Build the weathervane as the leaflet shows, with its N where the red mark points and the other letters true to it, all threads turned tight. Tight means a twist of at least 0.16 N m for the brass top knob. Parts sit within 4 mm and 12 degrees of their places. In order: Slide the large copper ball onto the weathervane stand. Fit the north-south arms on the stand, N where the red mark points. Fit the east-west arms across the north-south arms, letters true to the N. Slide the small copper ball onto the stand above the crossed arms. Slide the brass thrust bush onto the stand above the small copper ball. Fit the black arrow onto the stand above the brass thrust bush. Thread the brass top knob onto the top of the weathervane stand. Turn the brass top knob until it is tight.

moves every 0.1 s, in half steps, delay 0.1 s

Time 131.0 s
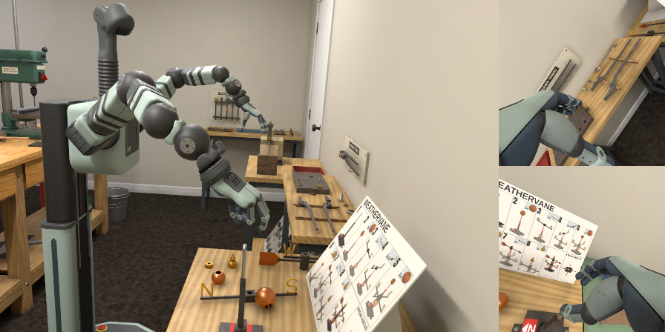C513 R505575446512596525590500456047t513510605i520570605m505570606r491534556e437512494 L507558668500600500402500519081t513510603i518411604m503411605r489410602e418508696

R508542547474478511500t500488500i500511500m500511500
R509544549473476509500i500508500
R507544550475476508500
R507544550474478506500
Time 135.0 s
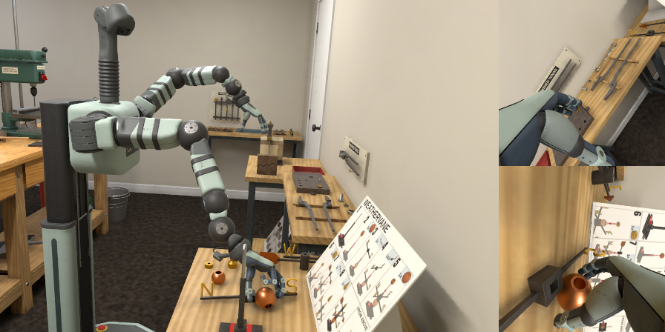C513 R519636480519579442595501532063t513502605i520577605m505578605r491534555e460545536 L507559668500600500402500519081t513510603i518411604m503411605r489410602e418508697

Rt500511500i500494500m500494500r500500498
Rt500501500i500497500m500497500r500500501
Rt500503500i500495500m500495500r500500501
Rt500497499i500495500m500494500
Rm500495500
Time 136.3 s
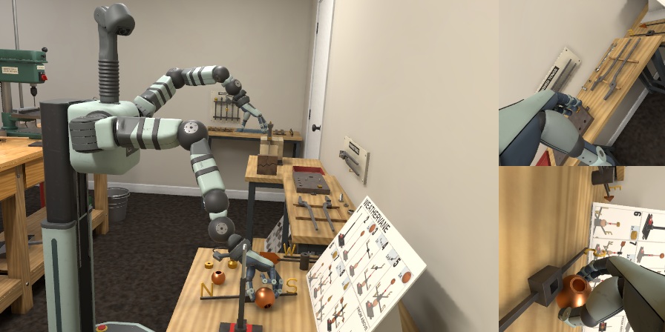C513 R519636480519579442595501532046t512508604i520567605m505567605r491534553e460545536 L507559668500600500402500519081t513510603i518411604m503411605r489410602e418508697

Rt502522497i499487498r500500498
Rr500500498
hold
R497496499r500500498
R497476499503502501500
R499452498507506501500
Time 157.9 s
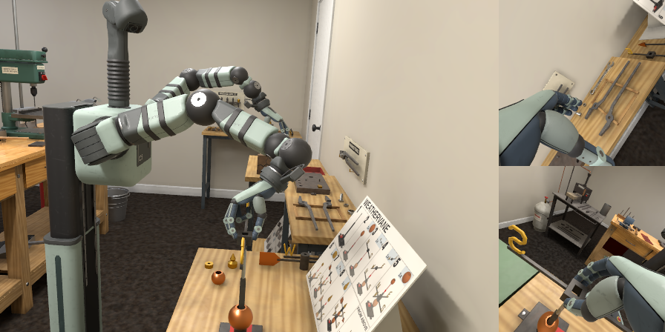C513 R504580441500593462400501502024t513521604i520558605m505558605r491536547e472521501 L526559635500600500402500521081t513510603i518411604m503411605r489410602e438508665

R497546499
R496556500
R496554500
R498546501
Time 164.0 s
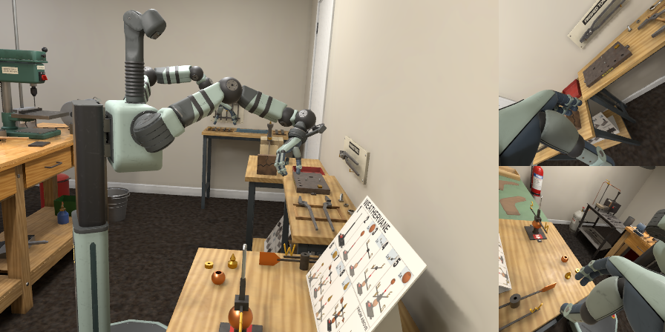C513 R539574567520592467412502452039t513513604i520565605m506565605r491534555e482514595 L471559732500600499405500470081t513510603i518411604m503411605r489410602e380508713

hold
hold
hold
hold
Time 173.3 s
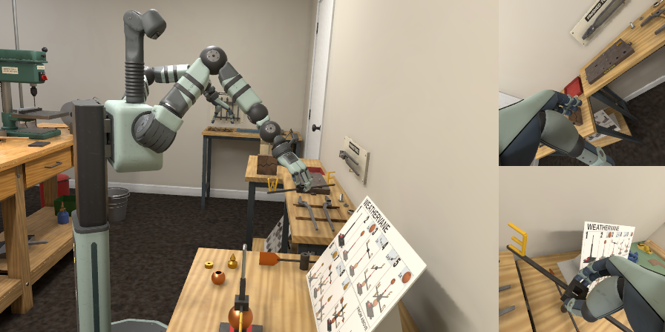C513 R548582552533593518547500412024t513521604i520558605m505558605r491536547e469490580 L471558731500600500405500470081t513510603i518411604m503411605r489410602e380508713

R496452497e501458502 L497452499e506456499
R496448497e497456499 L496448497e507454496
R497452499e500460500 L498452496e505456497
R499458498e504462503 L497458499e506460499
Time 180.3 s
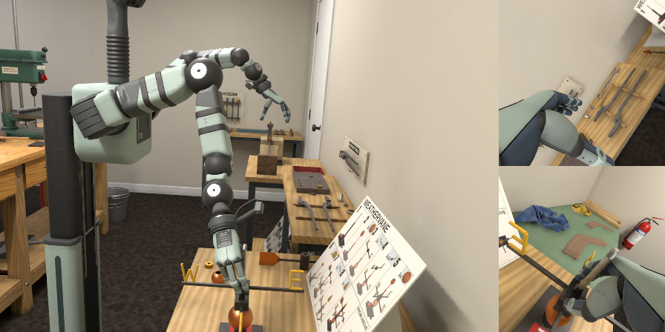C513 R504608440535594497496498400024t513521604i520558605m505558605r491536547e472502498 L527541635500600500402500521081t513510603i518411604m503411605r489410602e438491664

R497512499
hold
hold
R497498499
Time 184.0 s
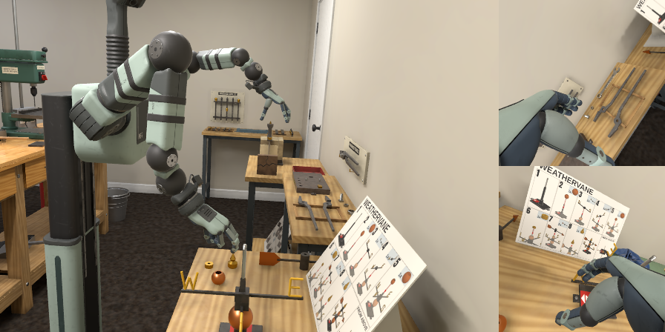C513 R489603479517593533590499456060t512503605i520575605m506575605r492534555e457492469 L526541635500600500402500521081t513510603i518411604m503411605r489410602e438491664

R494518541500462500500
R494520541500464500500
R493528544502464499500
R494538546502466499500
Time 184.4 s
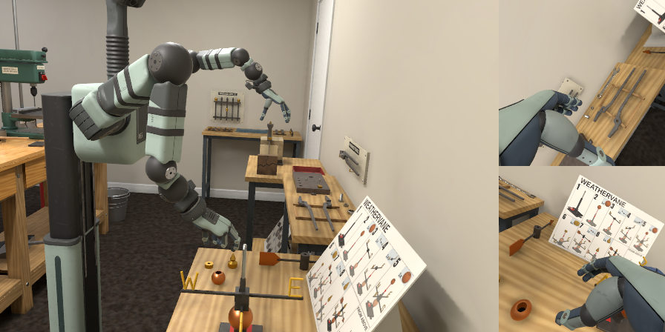C513 R488608489507593536599499483060t512503605i520575605m506575605r492534555e459499466 L527541635500600500402500521081t513510603i518411604m503411605r489410602e438491664

R495554545500474500500
R496564542500482500500
R497562535500490500500
R498552523
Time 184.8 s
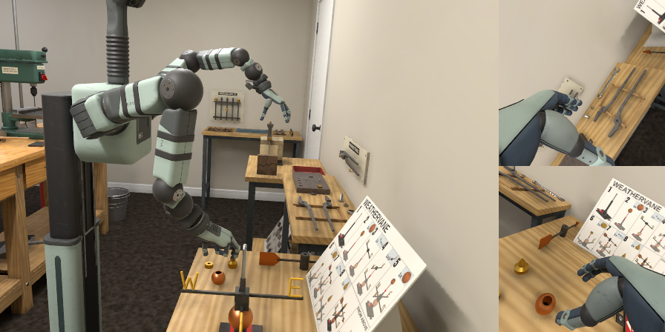C513 R487620497501593537600500498060t512503605i520575605m506575605r492534555e464509466 L527541635500600500402500521081t513510603i518411604m503411605r489410602e438491664

R497540517
R496526511
R497512504
hold
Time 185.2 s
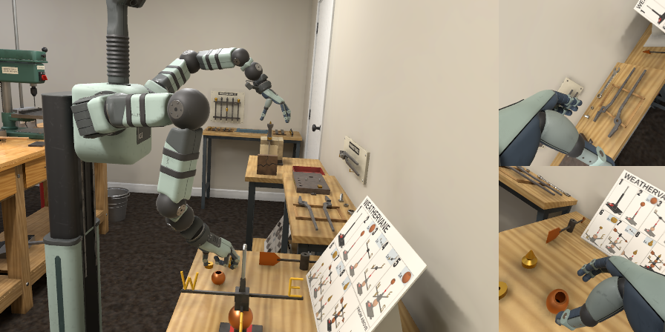C513 R487628501501593537600500498060t512503605i520575605m506575605r492534555e468519468 L527541635500600500402500521081t513510603i518411604m503411605r489410602e438491664

hold
R497516504
R495534507
R495542507
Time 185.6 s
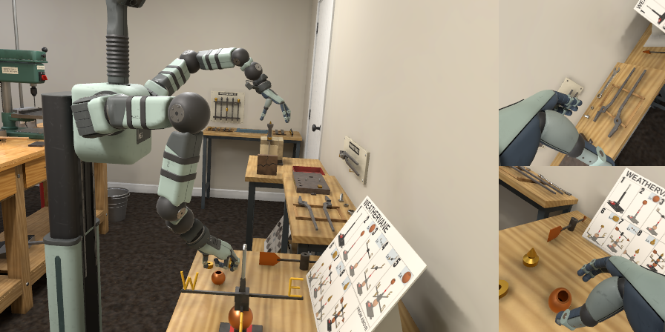C513 R487631502501593537600500498060t512503605i520575605m506575605r492534555e468524468 L526541635500600500402500521081t513510603i518411604m503411605r489410602e438491664

R496540511t500501500i500498500m500498500
R496530511t500504500i500495500m500495500
R497520508
R497510504t500504500
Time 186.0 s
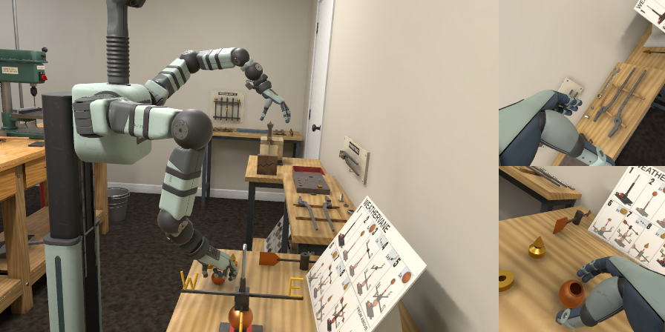C513 R487638504501593537600500498055t512505605i520572605m506572605r492534555e469530469 L527541635500600500402500521081t513510603i518411604m503411605r489410602e438491664

Rt500503500m500498500
Rt501510500i499495500m500495500r500500499
Rt500501500i500498500m500498500r500500501
Rt500503500i500496500m500496500
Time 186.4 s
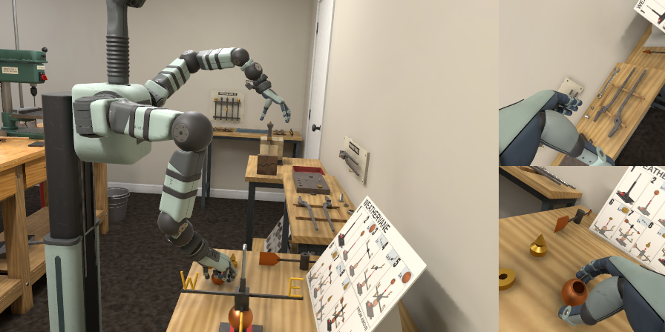C513 R487639504501593537600500498044t513511605i520568605m506568605r492534555e470532470 L527541635500600500402500521081t513510603i518411604m503411605r489410602e438491664

Rt500504500i500494500m500494500r500500501
Rt500508500i500491500m500491500
Rt500510500i500495500m500495500
Rt500499500i500497500
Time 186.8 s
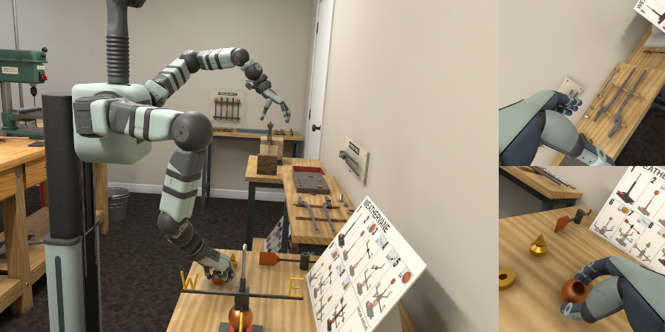C513 R487639504501593537600500498034t513515605i520562606m506562606r492534556e470532470 L527541635500600500402500521081t513510603i518411604m503411605r489410602e438491664

Rt500507498i499496499m500496498r500500499
Rt501516496i499492498m499492497r500500497
Rt502523494i499490498m499490497
hold
Rt502522495i499489498m500489497r500500498
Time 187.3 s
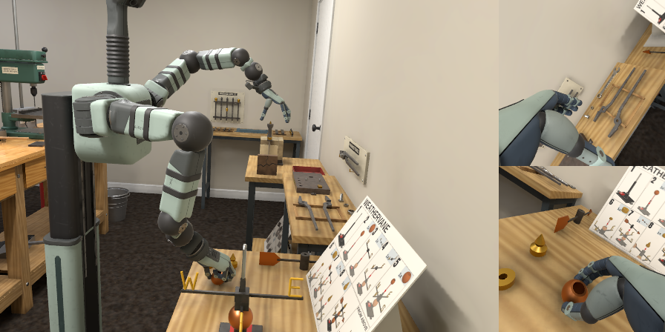C513 R487639504501593537600500498032t513516604i520561605m505561605r492534553e470532470 L527541635500600500402500521081t513510603i518411604m503411605r489410602e438491664

Rr500500498
Rr500500498
R499496498
R499478498r500500498
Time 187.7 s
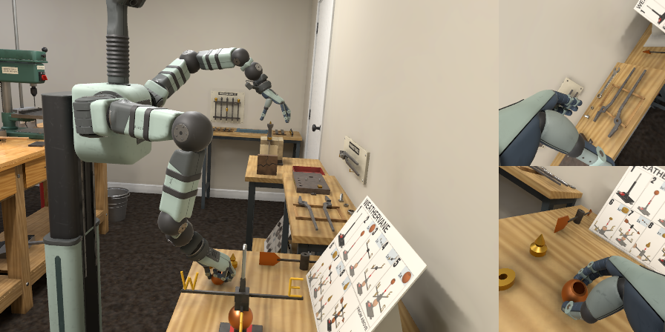C513 R487639504501593537600500498031t513517605i520560605m505561605r492534551e470532470 L527541635500600500402500521081t513510603i518411604m503411605r489410602e438491664

R497454499
R498430496
R499414489t501522494r500501498e488412504
R504408476e479400502
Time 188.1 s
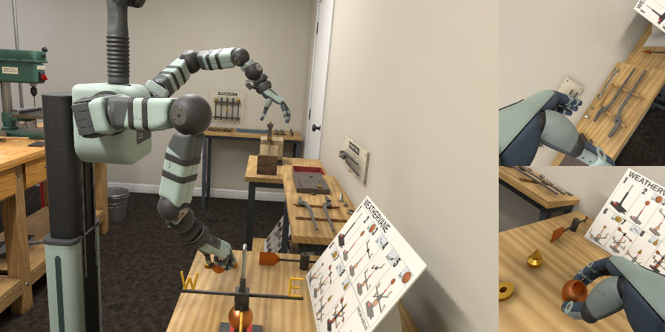C513 R487627503501593537600500498031t513516605i520560605m505561605r492534549e469523469 L527541635500600500402500521081t513510603i518411604m503411605r489410602e438491664

R509408464
R514416446
R515426432r500501499
R518434424
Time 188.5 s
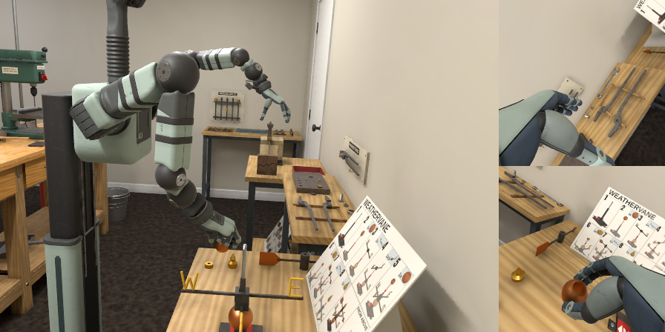C513 R490608494501593537600500498031t512517604i520560606m505561605r492535548e462501468 L527541635500600500402500521081t513510603i518411604m503411605r489410602e438491664

R522440418
R523442417
R522442418
R522442418
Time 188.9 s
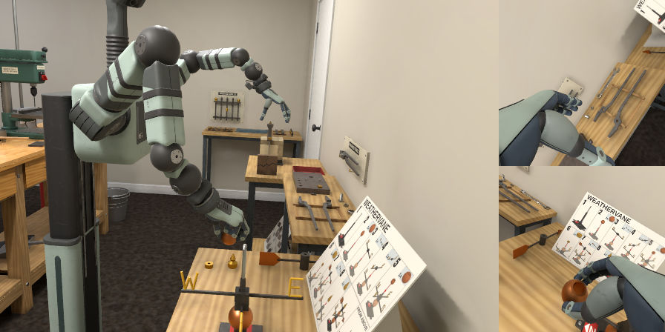C513 R495594475501593537600500498031t512517604i520560606m505561605r492536547e451489465 L527541635500600500402500521081t513510603i518411604m503411605r489410602e438491664

R522442418502498499500
R523442415
R521444416500500500500
R520448423
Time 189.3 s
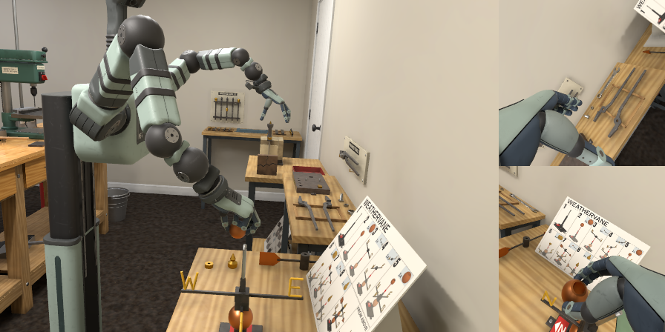C513 R500582457500593538600500499031t512517604i520560606m505561605r492536547e444484462 L527541635500600500402500521081t513510603i518411604m503411605r489410602e438491664

R517452431
R515466441
R512482452
R506504472
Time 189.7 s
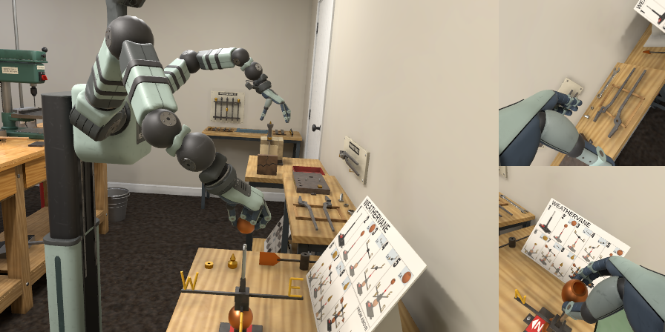C513 R504573441500593537600500499031t512517604i520560606m505561605r492536547e439487455 L526541635500600500402500521081t513510603i518411604m503411605r489410602e438491664

R502516490
R500512500
hold
hold
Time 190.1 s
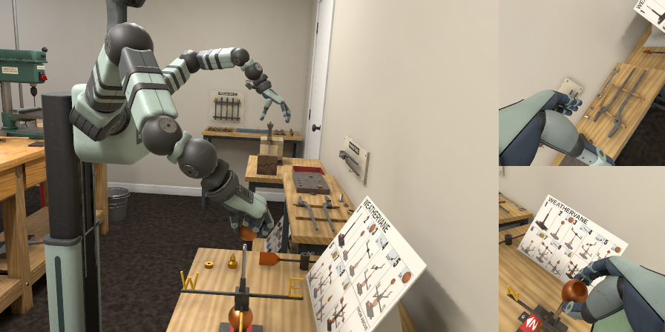C513 R505575439500593538600500499031t512517604i520560606m505561605r492536547e440489454 L527541635500600500402500521081t513510603i518411604m503411605r489410602e438491664

hold
hold
hold
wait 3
R493516504
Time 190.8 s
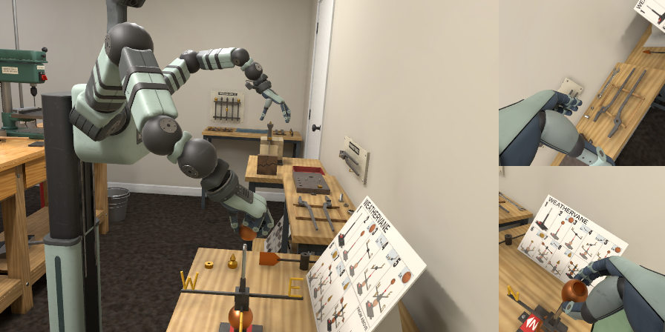C513 R505575440500593537600500499031t512517604i520560606m505561605r492536547e440489454 L527541635500600500402500521081t513510603i518411604m503411605r489410602e438491664

R488534504
R489552501
R496562500
R498562501t503521494i498489497r500501500
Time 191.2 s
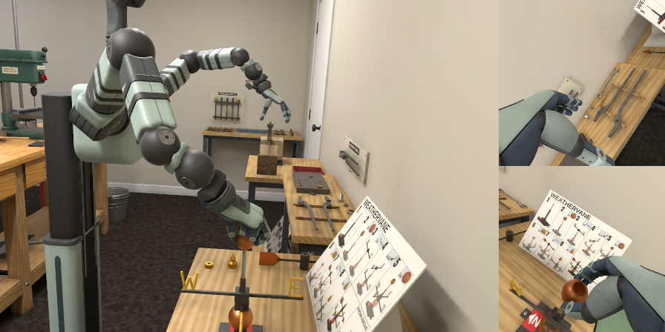C513 R503583440500593537600500499031t512517604i520560606m505561605r492536547e442493452 L526541635500600500402500521081t513510603i518411604m503411605r489410602e438491664

R498556501
R496544502
R496530502
R496522502
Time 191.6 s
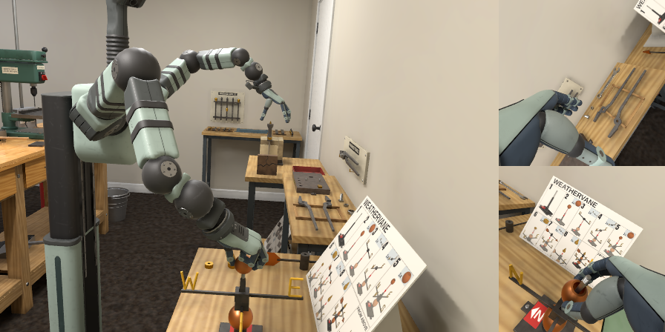C513 R503595440500593538600500499031t513516604i520560605m505561605r492537547e445501449 L527541635500600500402500521081t513510603i518411604m503411605r489410602e438491664

R498518501
R498520501
R498524501
R496524502
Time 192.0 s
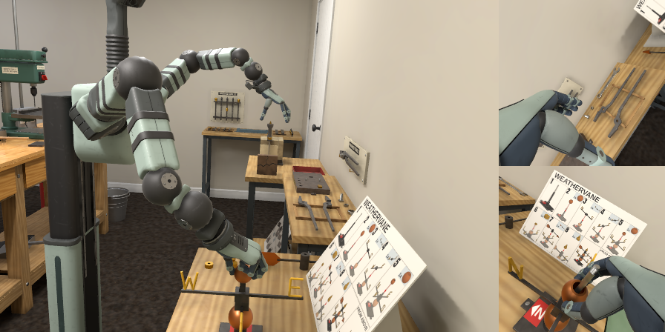C513 R503601440500593537600500499031t513517604i519560605m505561605r492537547e446505448 L526541635500600500402500521081t513510603i518411604m503411605r489410602e438491664

R496522502t501521494
R496512502
hold
hold
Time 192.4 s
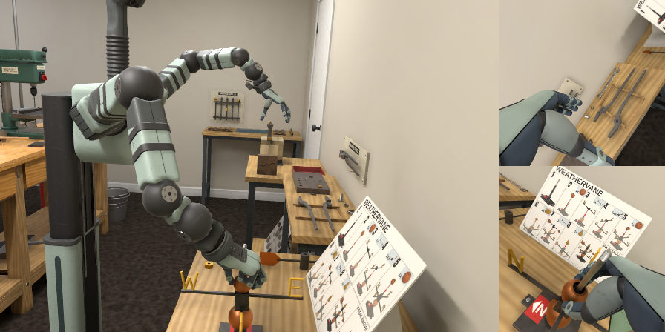C513 R503605440500593538600500499031t513516604i519560605m505561605r492537547e447509447 L527541635500600500402500521081t513510603i518411604m503411605r489410602e438491664

hold
Rt501516497i499492498m500492498
Rt500506499i500497499m500497499
Rt500499500i500501500m500501500
hold
Ri500501500m500501500
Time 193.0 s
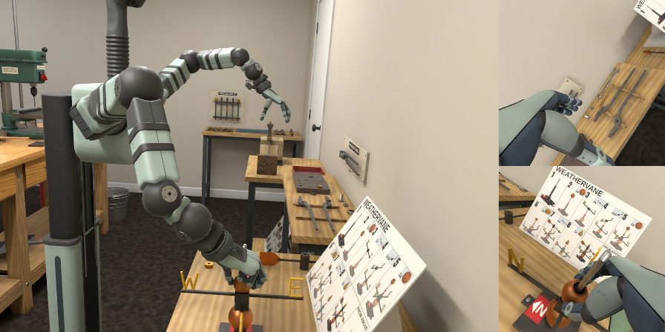C513 R503605440500593537600500499034t512515604i520562605m505562605r492537547e447509447 L527541635500600500402500521081t513510603i518411604m503411605r489410602e438491664

Rt500499500
Rt500497500i500503500m500503500
Rt500494500i500507500m500507500r500499502
Rt500496500i500506500m500506500r500498505
Rm500503500r500498505
R498494501r500498505
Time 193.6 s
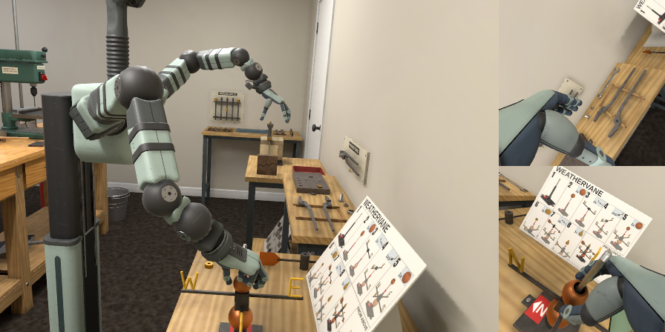C513 R503605440500593538600500499045t512510604i520568605m505568605r492535549e447509447 L527541635500600500402500521081t513510603i518411604m503411605r489410602e438491664

R498476501t500497500i500503500m500503500r500499504
R498452501t501500500i501500500m501500500
R498428501t500501500i500499500
R497412504i500499500r500500501
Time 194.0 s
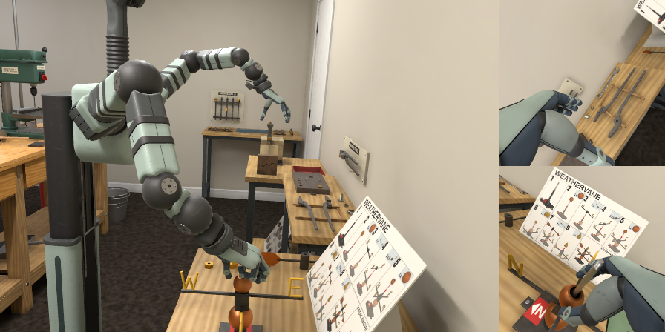C513 R503600440500593538600500499049t512509604i520570605m505570605r492534555e446505448 L527541635500600500402500521081t513510603i518411604m503411605r489410602e438491664

R494406514500498500500m500499500
R490414529498492501500
R485460559498484501500
R479512584498478501500
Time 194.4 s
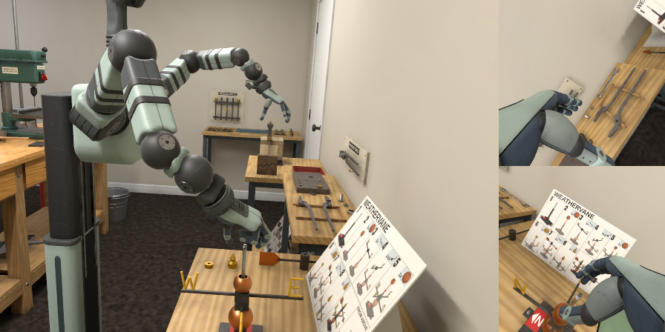C513 R502581443500593537600500501046t513510604i520569605m506569605r492534555e442490454 L526541635500600500402500521081t513510603i518411604m503411605r489410602e438491664

R476540592497476499500
R476548592497476499500
R476550590496476500500
R474550591496476500500
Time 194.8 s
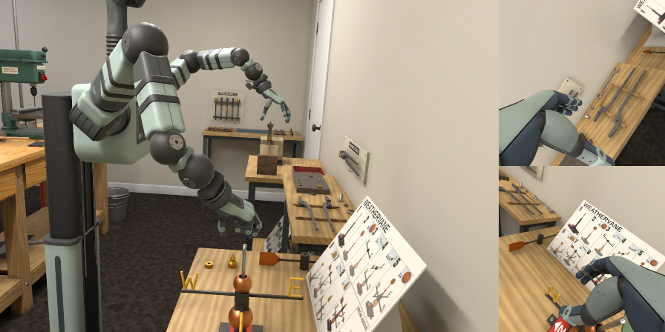C513 R498587462493594534598500518046t513510604i520569605m506569605r492534555e447488461 L527541635500600500402500521081t513510603i518411604m503411605r489410602e438491664

R474550591497476499500e546524533
R474550591496476497500
R476548590496476497500
R477548588497476499500
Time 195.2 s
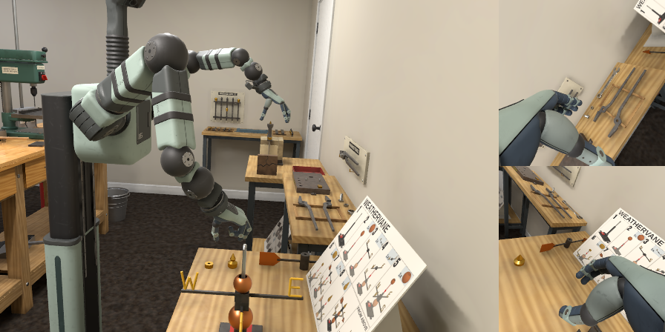C513 R492599482488595529593500536046t513510604i520569605m506569605r492534555e457493468 L526541635500600500402500521081t513510603i518411604m503411605r489410602e438491664

R475550588497476499500
R475550588496476497500
R475548588496476497500
R475548588496476497500
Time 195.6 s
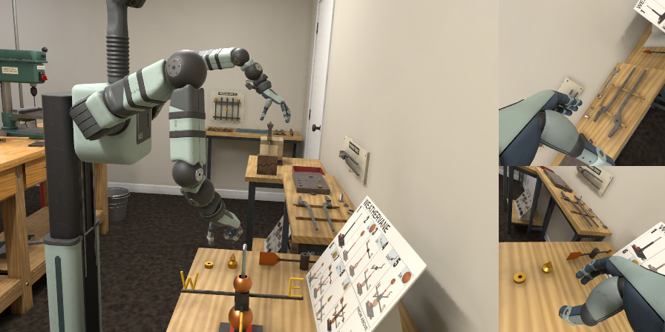C513 R487611502484596524585501553046t513510604i520569605m506569605r492534555e466500476 L527541635500600500402500521081t513510603i518411604m503411605r489410602e438491664

R477548583497478499500
R478548573499482498500
R482546554499488498500
R486544534499492498500
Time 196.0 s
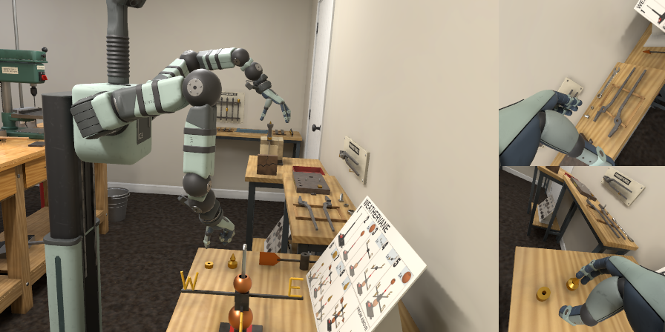C513 R483622521482596520575501566046t512510604i520569605m506569605r492534555e473510487 L527541635500600500402500521081t513510603i518411604m503411605r489410602e438491664

R489536519
R492526506
R494514501
hold
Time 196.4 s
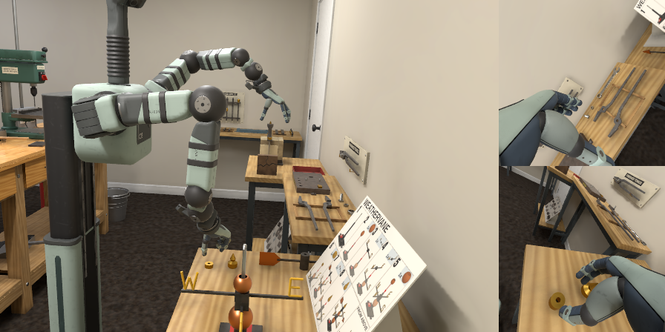C513 R480630526482597518572501569046t513510604i520569605m506569605r492534555e476519490 L527541635500600500402500521081t513510603i518411604m503411605r489410602e438491664

hold
R499498498
R499500498
R495514498
R490528498
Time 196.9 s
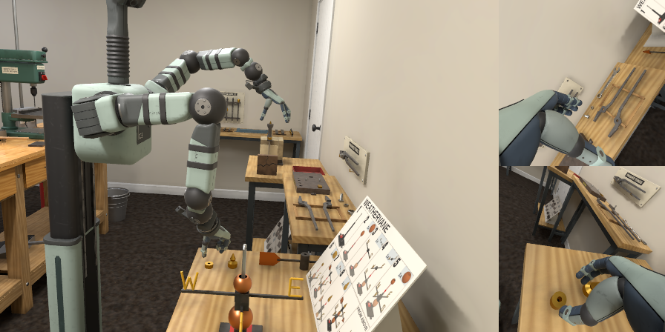C513 R480631526482597519572500569046t512510604i520569605m506569605r492534555e476520490 L527541635500600500402500521081t513510603i518411604m503411605r489410602e438491664

R490534498
R489534501t500502500i500498500m500498500
R492526502t500505500i500495500m500495500
R495518503i500498500m500498499
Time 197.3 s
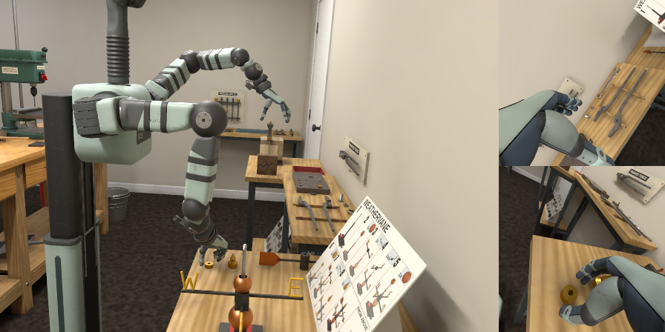C513 R478639526482597519572500569043t513512604i520567605m506567605r492534555e476528490 L527541635500600500402500521081t513510603i518411604m503411605r489410602e438491664

Rt500501500i500499500m500499500
R497502499i500499500m500499500
Rt500505500i500496500m500496500r500500499
Rt500501500i500499500m500499500r500501500
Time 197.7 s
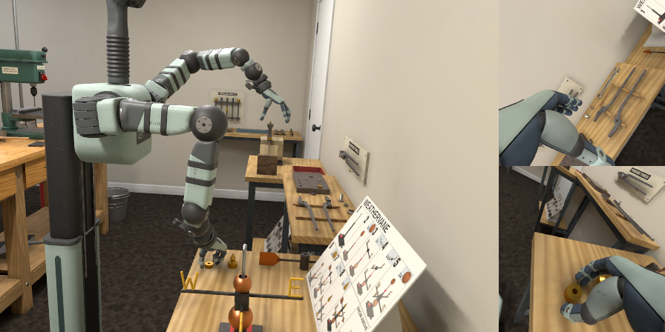C513 R478641527482597519572500569039t513513604i520565605m506565605r492534555e477530490 L527541635500600500402500521081t513510603i518411604m503411605r489410602e438491664

Rt500504500i500496500m500497500r500500501
Rt500505500i500494500m500494500r500500501
Rt500509500i500491500m500491500
Rt500511500i500489500m500489500
Rt500503499i500498499m500498499r500500499
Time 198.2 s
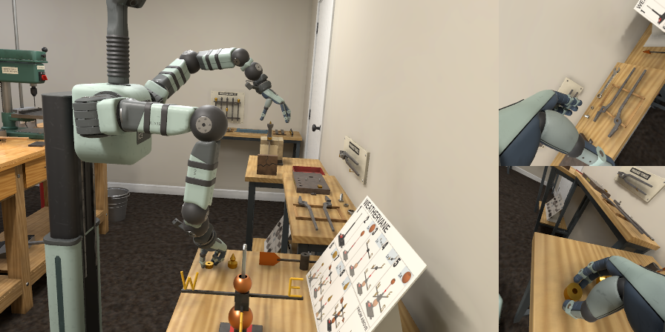C513 R478641527482597519572500569026t513520604i520558605m506558605r492534556e477530490 L527541635500600500402500521081t513510603i518411604m503411605r489410602e438491664

Rt501508497i499496498m499497498r500500498
R497500499t502515495i499494498m499495497r500500497
Rt502516495i499492498m500494497
Ri499491498m500493498r500500498
